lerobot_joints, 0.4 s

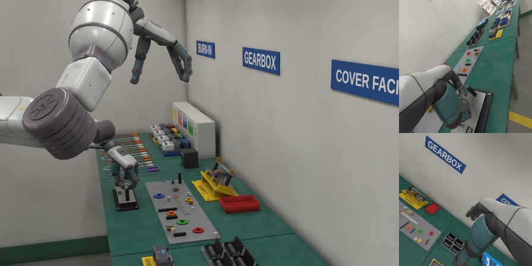R joints 112 59 -48 117 -104 105 -131, 630 -289 540, 0 0 -100, 100 0 0, 119, tips 21 -14 152, 30 130 154, 6 130 155. L joints 69 62 -64 120 62 -46 6, 605 169 63, 5 -6 -100, -64 76 -7, 0, tips 24 -43 133, 27 -70 135, 9 -55 79. Torso joints 472. Base. Camera 266 -1655 691, 32 92 -22, 94 -34 -2
{"right_j1.pos": 111.9, "right_j2.pos": 59.4, "right_j3.pos": -47.6, "right_j4.pos": 116.9, "right_j5.pos": -103.7, "right_j6.pos": 104.8, "right_j7.pos": -131.3, "right_grip.pos": 100, "right_thumb_x.pos": 21.3, "right_thumb_y.pos": -13.6, "right_thumb_z.pos": 151.9, "right_index_x.pos": 30.0, "right_index_y.pos": 129.6, "right_index_z.pos": 153.6, "right_middle_x.pos": 5.7, "right_middle_y.pos": 130.3, "right_middle_z.pos": 154.5, "left_j1.pos": 69.2, "left_j2.pos": 62.4, "left_j3.pos": -63.9, "left_j4.pos": 120.5, "left_j5.pos": 62.3, "left_j6.pos": -46.3, "left_j7.pos": 5.8, "left_grip.pos": 0, "left_thumb_x.pos": 24.3, "left_thumb_y.pos": -42.6, "left_thumb_z.pos": 132.6, "left_index_x.pos": 27.5, "left_index_y.pos": -69.7, "left_index_z.pos": 134.9, "left_middle_x.pos": 9.0, "left_middle_y.pos": -55.1, "left_middle_z.pos": 79.2, "t1.pos": 472.2, "forward.pos": 0.0, "left.pos": 0.0, "turn_left.pos": 0.0}

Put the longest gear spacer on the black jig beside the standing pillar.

{"right_j1.pos": 111.9, "right_j2.pos": 59.4, "right_j3.pos": -47.7, "right_j4.pos": 116.9, "right_j5.pos": -103.7, "right_j6.pos": 104.7, "right_j7.pos": -131.3, "right_grip.pos": 100, "right_thumb_x.pos": 21.2, "right_thumb_y.pos": -13.5, "right_thumb_z.pos": 151.9, "right_index_x.pos": 30.0, "right_index_y.pos": 129.5, "right_index_z.pos": 153.6, "right_middle_x.pos": 5.7, "right_middle_y.pos": 130.2, "right_middle_z.pos": 154.5, "left_j1.pos": 68.4, "left_j2.pos": 62.0, "left_j3.pos": -64.2, "left_j4.pos": 119.9, "left_j5.pos": 61.5, "left_j6.pos": -45.6, "left_j7.pos": 5.6, "left_grip.pos": 0, "left_thumb_x.pos": 25.2, "left_thumb_y.pos": -47.2, "left_thumb_z.pos": 130.7, "left_index_x.pos": 28.2, "left_index_y.pos": -65.1, "left_index_z.pos": 132.8, "left_middle_x.pos": 9.0, "left_middle_y.pos": -55.1, "left_middle_z.pos": 79.1, "t1.pos": 472.2, "forward.pos": 0.1, "left.pos": 0.1, "turn_left.pos": 0.0}
